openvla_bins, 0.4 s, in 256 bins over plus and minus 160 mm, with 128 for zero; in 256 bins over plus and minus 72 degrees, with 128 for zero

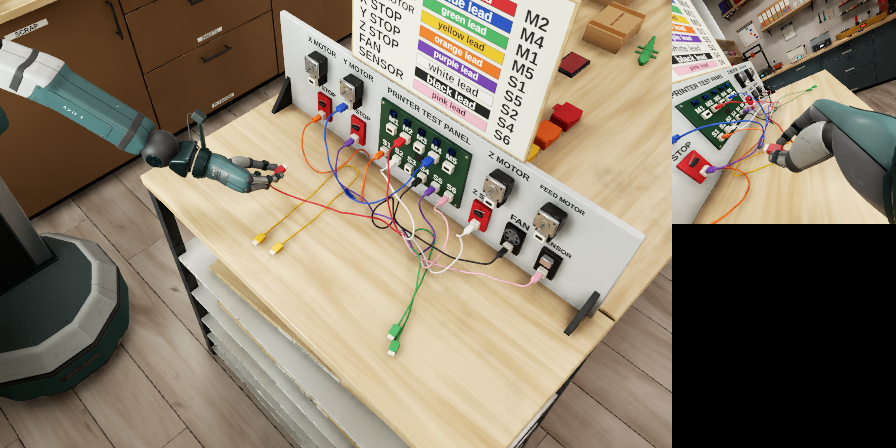R -128 -109 1264, 81 -11 58, 49 68 -54, 4, tips 16 33 125, 16 59 125, 6 45 62. Base. Camera 1009, -1 -62 -78

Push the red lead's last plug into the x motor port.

128 118 129 128 127 127 0 128 128 128 128 128 128 128 128 128 128 128 128
